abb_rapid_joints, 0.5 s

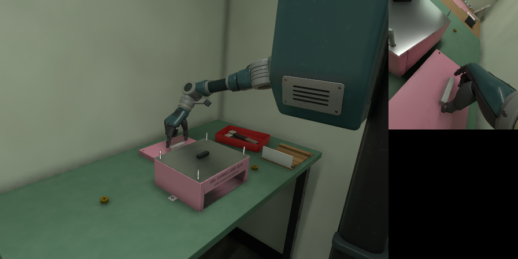R joints 60 29 -72 41 110 -67 -91, 621 -174 856, 0 0 -100, 5 100 0, 61, tips 15 -5 124, 15 98 125, 7 44 74, -10 40 66, -21 39 59. Torso joints 807. Camera -114 592 1322, 60 -71 -36, -76 -65 3
MoveAbsJ [59.8,29.2,-72.1,41.0,110.0,-67.4,-90.6], vmax, fine, tool0;
g_MoveTo 60.8;
Set_thumb [14.7,-4.9,124.3];
Set_index [14.6,98.2,125.2];
Set_middle [6.6,43.6,74.4];
Set_ring [-9.7,40.5,66.0];
Set_little [-21.3,39.1,59.2];
Set_torso [807.1];

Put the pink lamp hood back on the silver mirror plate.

MoveAbsJ [58.6,27.3,-71.2,36.9,110.2,-67.0,-93.7], vmax, fine, tool0;
g_MoveTo 60.9;
Set_thumb [14.8,-4.9,124.4];
Set_index [14.7,98.1,125.3];
Set_middle [6.6,43.9,73.7];
Set_ring [-9.7,40.6,65.6];
Set_little [-21.1,39.1,59.2];
